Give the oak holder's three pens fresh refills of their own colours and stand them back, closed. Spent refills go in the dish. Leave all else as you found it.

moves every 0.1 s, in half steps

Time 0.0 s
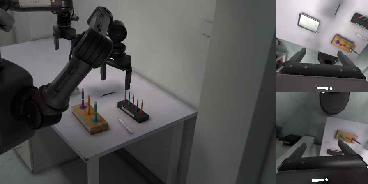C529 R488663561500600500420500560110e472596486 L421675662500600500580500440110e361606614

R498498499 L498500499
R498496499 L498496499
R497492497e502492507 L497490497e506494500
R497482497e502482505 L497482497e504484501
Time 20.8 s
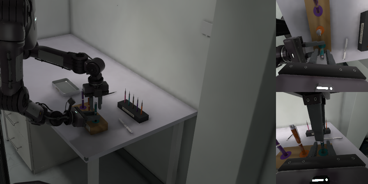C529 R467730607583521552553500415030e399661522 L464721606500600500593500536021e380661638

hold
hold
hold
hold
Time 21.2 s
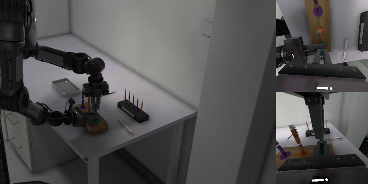C529 R467730607583521552553500415009e399661522 L464721606500600501593500536011e380661638

hold
L498498499
L498494499
L500488500
L498480499
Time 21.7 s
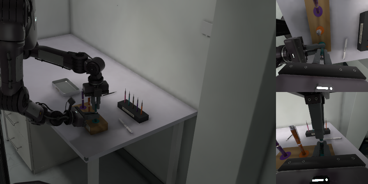C529 R467730607583521551553500415009e399661522 L464720606500600501593500536011e380661639

L498470499
L498468499
L498464499
L498462499
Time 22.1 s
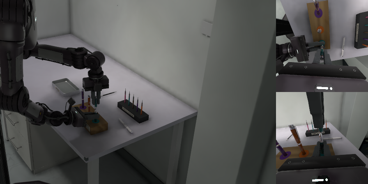C529 R467730607583521552553500415009e399661522 L464712606500600500593500536011e380661639

L497468501
L497476501
L497486501
hold
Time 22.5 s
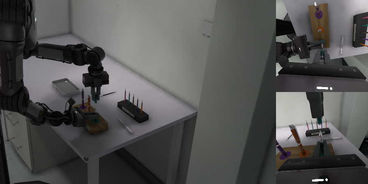C529 R467730607583521552553500415009e399661522 L464708606500600500593500536011e380661639

hold
L498498499
hold
L504502508501504496500
L511508521507510494500
L525514541513516488500
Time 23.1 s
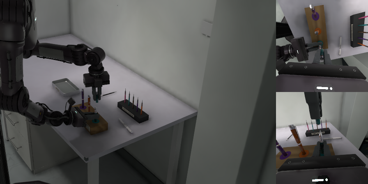C529 R467730607583521552553500415009e399661522 L466709609503600504595496531011e381661641

L544520564520524480500
L556526583523530479500
L561526593521534484500
L560528595515536495500
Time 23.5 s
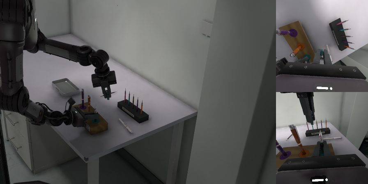C529 R467730607583521551553500415009e399661522 L479715627518597517598480506011e386659654

L553536592505538508500
L532550580497538520500
L506562564490534526500
L481574544485526524500e530500477
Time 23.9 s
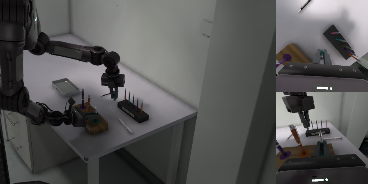C529 R467730607583521552553500415009e399661522 L484728644507599509598495480011e391659649

L468578522484514515500
L469570508488504510500
L479556499492500505500
L493538497
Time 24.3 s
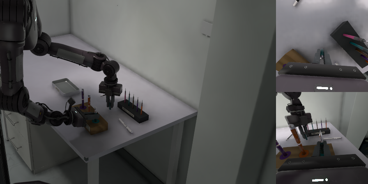C529 R467730607583521551553500415009e399661521 L479742645500600500597500477011e394659647

L496522499
L497510501500500500514
hold
hold
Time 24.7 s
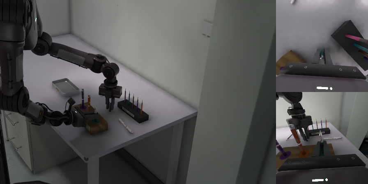C529 R467730607583521551553500415009e399661522 L479744645500600500597500477022e395659647

hold
hold
hold
L498492499
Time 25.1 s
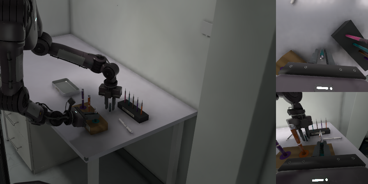C529 R467730607583521551553500415009e399661522 L479744645500600500597500476025e395659647

L498484499
L498470499
L500454500501502498500
L501446498504510491500
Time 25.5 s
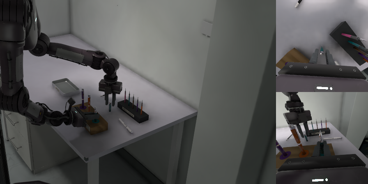C529 R467730607583521552553500415009e399661522 L480737645502600501597499475025e393659646

L503444497509524482500
L504448495514542475500
L506456489519562471500
L503466482526578476500
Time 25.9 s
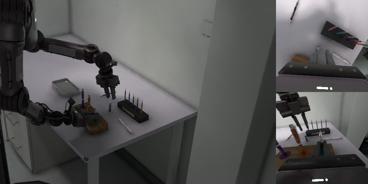C529 R467730607583521552553500415009e399661522 L481726643522597508579487440025e384659656

L498472476530586482500e502464603
L497476473531590490500e519460591
L493478472533590497500e532464568
L493478467535590504500e538470546
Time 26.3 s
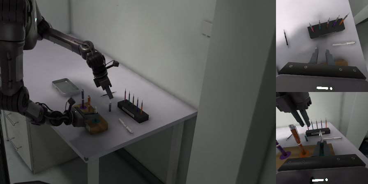C529 R467730607583521551553500415009e399661522 L480721637535593512522504403025e386651675

L489478466535590509500e542474531
L487476465534590511500
L486476465534590513500
L486478465533590515500
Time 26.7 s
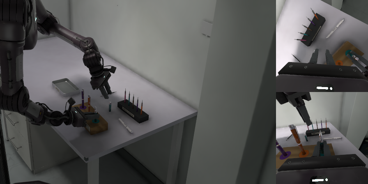C529 R467730607583521551553500415009e399661522 L477716630535593512454528416025e395646681

L486480463533592515500
L486480465532592516500
L485480467530590516500e549490489
L485482467530590516500e553486490
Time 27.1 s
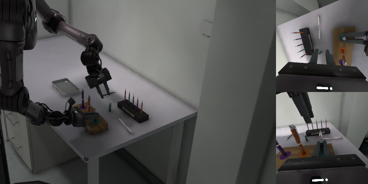C529 R467730607583521551553500415009e399661522 L474712622533594511410534474025e405643679

L484484468529592515500
L483484470528594517500
L483486472526594516500
L483488470523594517500
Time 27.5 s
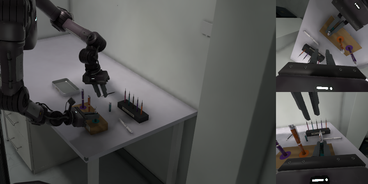C529 R467730607583521552553500415009e399661522 L471709616528596508414521547025e415639677

L483490472522594517500e556464493
L485492473519594518500e575434500
L486496475517596517500e584414499
L484500479515596518500e565430492
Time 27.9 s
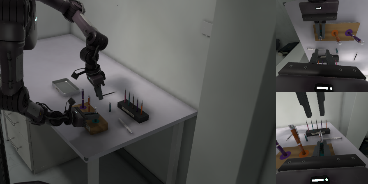C529 R467730607583521551553500415009e399661522 L468708610520598505467502594025e430626676

L482502480512596519500e539460487
L483508483509596521500
L485516484505596521500
L488526487501584520500
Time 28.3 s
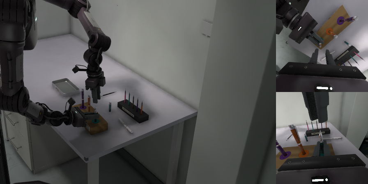C529 R467730607583521552553500415009e399661522 L465711607506600501537497593025e437620673

L490534492501566515500
L493542495501544509500
L496544499499522504500
L498540499
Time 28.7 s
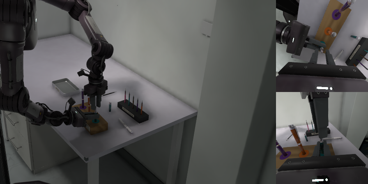C529 R467730607583521552553500415009e399661521 L464720606500600500562500579025e439621669

L497528501
L497516501
hold
hold
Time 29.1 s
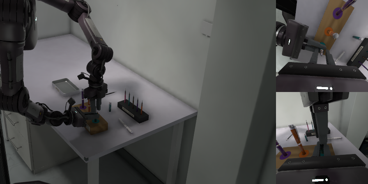C529 R467730607583521552553500415009e399661521 L464724606500600500561500579025e438623668

L498498499
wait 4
L498500499
hold
L498498499
hold
L498498499
hold
L496498500502500501475
hold
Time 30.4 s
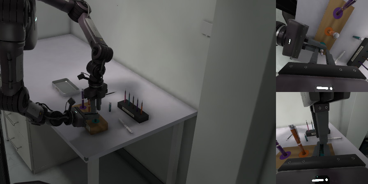C529 R467730607583521552553500415009e399661521 L464724606500600500561500579025e438623668

hold
hold
hold
hold
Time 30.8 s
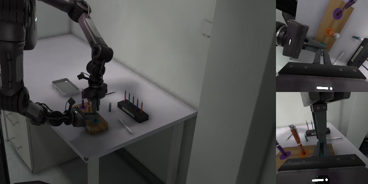C529 R467730607583521552553500415009e399661521 L464724606500600500561500579009e438623667

L498498499498492499500
L498498499498450499500
L498498499500406500500
L498500499500386500500
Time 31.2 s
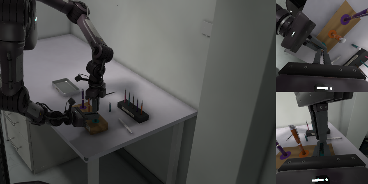C529 R467730607583521552553500415009e399661521 L464723606500600500529500596009e436626668

L498500499500382500500
L498498499500382500500
L498498499500382500500
L498500499500382500500
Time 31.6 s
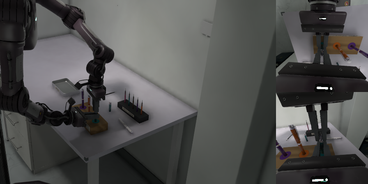C529 R467730607583521552553500415009e399661521 L464723606500600500444500583009e430633668

L498500499500382500500
L498498499500382500500
L498498499500382500500
L498500499500382500500
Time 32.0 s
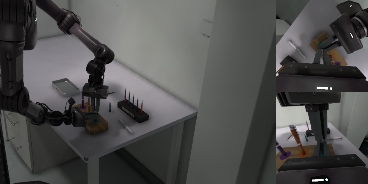C529 R467730607583521552553500415009e399661521 L464723606500600500400500507009e424639666

L498500499500382500500
L498498499500382500500
L498498499500380500500
L498500499500380500500
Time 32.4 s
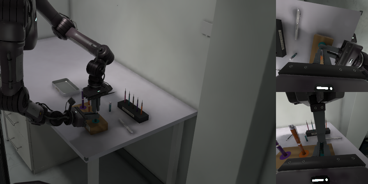C529 R467730607583521552553500415009e399661521 L464723606500600500432500426009e419645663

L498500499500382500500
L498498499501382498500
L498498499501382498500
L498498499498382499500
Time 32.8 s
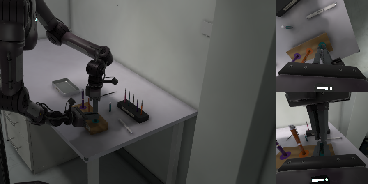C529 R467730607583521552553500415009e399661521 L464723606500600501515501401009e413650659

L498500499498386499500e476516478
L498500499500402500500e488508487
L498498499500418500500e496504494
L501498498499426497500e470520467
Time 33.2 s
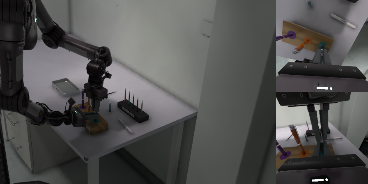C529 R467730607583521552553500415009e399661522 L464723606500600500579500439009e409653656

L501498496499426497500
L497498497500420500500
L496498499500414500500
L498500499498406499500
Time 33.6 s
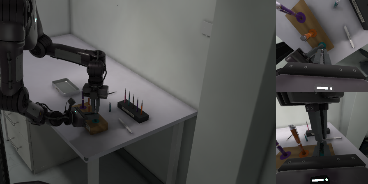C529 R467730607583521552553500415009e399661521 L464723606500600501600500495009e394660641

L500500500498400499500
L500498500498398499500
L498498499500400500500
L498498499500400500500
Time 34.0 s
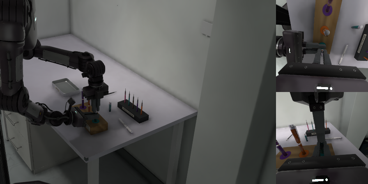C529 R467730607583521552553500415009e399661522 L464723606499600500576500565009e382661638

R497498501 L498498499501402498500
L498498499501408498500
L498498499500438500500
L498500499500476500500
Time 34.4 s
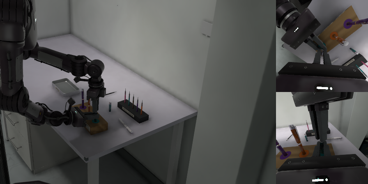C529 R467730607583521552553500415009e399661521 L464723606500600500522500597009e380661637

hold
hold
L498498499500502500510
L498498499500500500507
hold
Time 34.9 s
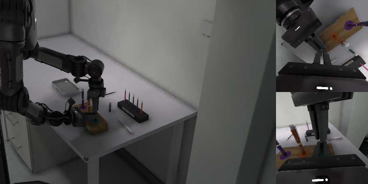C529 R467730607583521552553500415009e399661521 L464723606500600500521500598009e381661637

hold
hold
hold
L499500502501520498500
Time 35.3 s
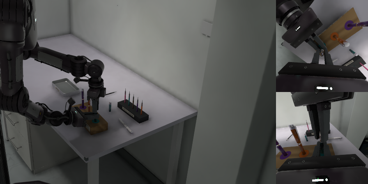C529 R467730607583521552553500415009e399661521 L464723605500600500522500597016e381661637

L499500502500566500500
L497500501500602500500
L498500499498616499500
L498500499498618499500
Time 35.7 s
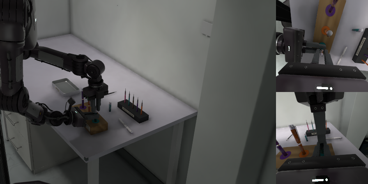C529 R467730607583521552553500415009e399661521 L464724606500600500584500555016e380661638

L498498499500618500500
L497498501500616500500
L497500501500616500500
L498500499500618500500
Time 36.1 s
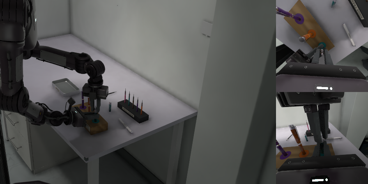C529 R467730607583521552553500415009e399661521 L464724605500600500595500469016e381661639

L500498500500618500500e507498498
L500498500500618500500
L496500499500618500500
L497500501500616500500
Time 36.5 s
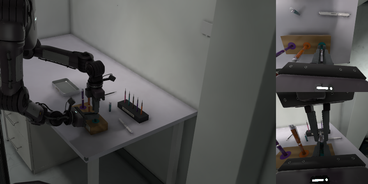C529 R467730607583521552553500415009e399660522 L464724605501600500535500406016e383661639

L497498501500616500500
L498498499502618501500
L498498499502618501500
L500498500499618502500e543496505
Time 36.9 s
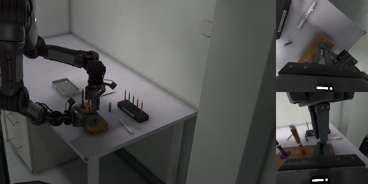C529 R467730607583521552553500415009e399660522 L464724605500600500449500414016e388660640

L497500501499616502500e538496506
L497500501500616500500e518498503
L496500500500618500500e501500498
L498498499500618500500e503498499
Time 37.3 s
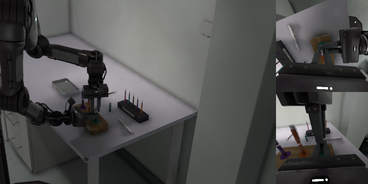C529 R467730607583521552553500415009e399661521 L464724606500600500401500486016e392660641

L498498499500618500500e503498499
L498498499500618500500e503500499
L498498499500618500500e504500501
L499498502501618498500e502500501
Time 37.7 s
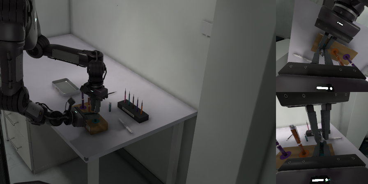C529 R467730607583521552553500415009e399661522 L464724605500600500427500569016e393660641

L499498502500618500500e500502500
L497500501500618500500e502500501
L498500499500618500500e501498503
L497498501500600500484e499500502
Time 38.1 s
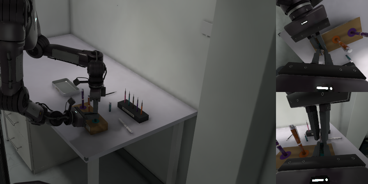C529 R467730607583521552553500415009e399661522 L464724606500600500506500600016e392660641

L498498499500554500500
hold
hold
hold
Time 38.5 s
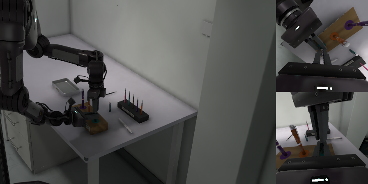C529 R467730607583521552553500415009e399660522 L464724606500600500521500598009e393660641

hold
L498498499500482500500
L498498499500436500500
L498498499501398498500
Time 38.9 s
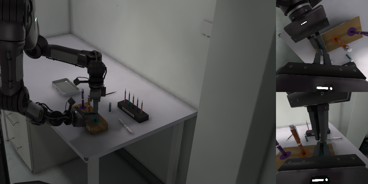C529 R467730607583521552553500415009e399660522 L464724606500600500488500599009e391660640

L496498499499384497500
L498498499498382499500
L498498499500382500500
L498498499500382500500
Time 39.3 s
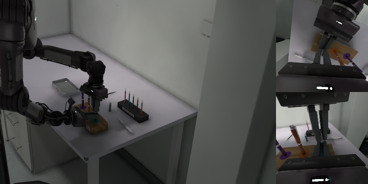C529 R467730607583521552553500415009e399660522 L464723606500600500415500553009e384661639

L498498499500382500500
L498498499500382500500
L498498499501382498500
L498498499501384498500
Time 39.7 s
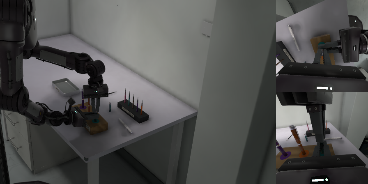C529 R467730607583521552553500415009e399660522 L464723606500600501406500466009e381661639

L498500499498384499500
L498500499498382499500
L499498497500382500500
L499498497500382500500
